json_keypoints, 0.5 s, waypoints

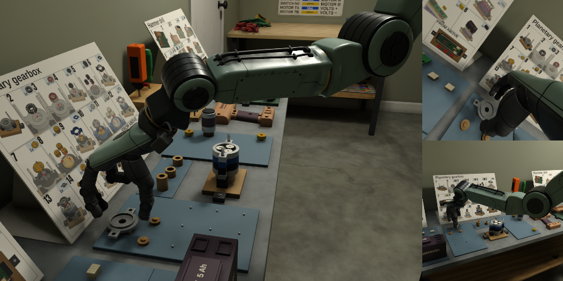R 789 61 42, 0 0 -100, 91 -41 0, 64, tips 20 15 149, 31 97 150, 9 98 150, -13 49 80. Camera 754 659 437, -19 -89 -42, -98 21 0
{"arm": {"points": [789.2, 61.2, 161.7, 750.9, 78.6, 41.7, 827.3, 44.0, 41.7], "thumb": [19.8, 14.5, 149.0], "index": [30.9, 97.2, 150.0], "middle": [8.5, 97.8, 150.1], "ring": [-13.3, 48.7, 79.6]}}

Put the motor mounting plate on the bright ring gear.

{"arm": {"points": [790.2, 60.2, 139.4, 751.8, 77.7, 19.5, 828.5, 42.9, 19.4], "thumb": [19.9, 14.8, 149.0], "index": [30.8, 97.3, 150.0], "middle": [8.5, 97.9, 150.1], "ring": [-13.3, 48.7, 79.7]}}
